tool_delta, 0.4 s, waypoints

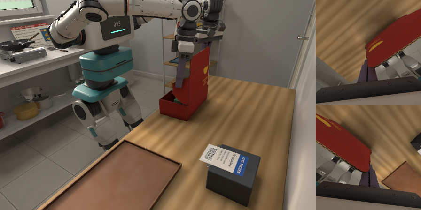R 65 307 698, -14 99 0, -3 0 -100, 2. L 203 307 912, -6 99 13, -89 0 -45, 2. Base. Camera 480, -3 50 87, 100 5 0

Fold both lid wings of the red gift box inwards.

R500479503506507557498 L500522503494507443498
